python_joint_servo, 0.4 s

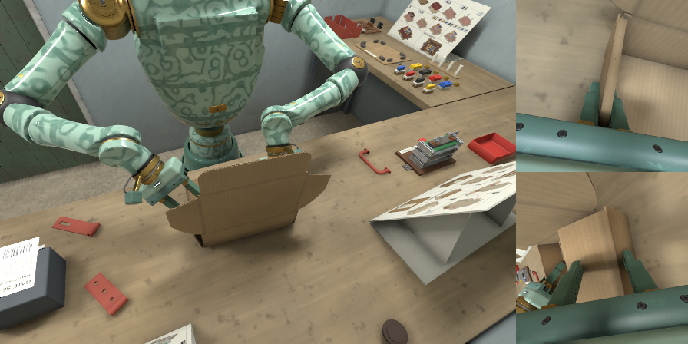R joints 47 56 -55 115 79 -57 79, 497 -172 87, 43 53 -73, -9 -78 -62, 56. L joints 74 27 -96 104 55 -87 109, 519 70 28, 56 -6 -82, -10 -99 1, 9. Torso joints 323. Base. Camera 880 -206 624, -59 31 -74, 40 91 6
right.servo_j([0.821, 0.974, -0.960, 2.000, 1.385, -1.000, 1.372])
right.gripper.move(0.056)
left.servo_j([1.288, 0.468, -1.674, 1.821, 0.966, -1.511, 1.900])
left.gripper.move(0.009)
torso.move(0.323)
base.move(0.000, 0.000, 0.000)

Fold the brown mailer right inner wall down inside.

right.servo_j([0.875, 0.873, -1.026, 2.046, 1.172, -1.259, 1.623])
right.gripper.move(0.052)
left.servo_j([1.271, 0.470, -1.681, 1.811, 0.911, -1.475, 1.900])
left.gripper.move(0.007)
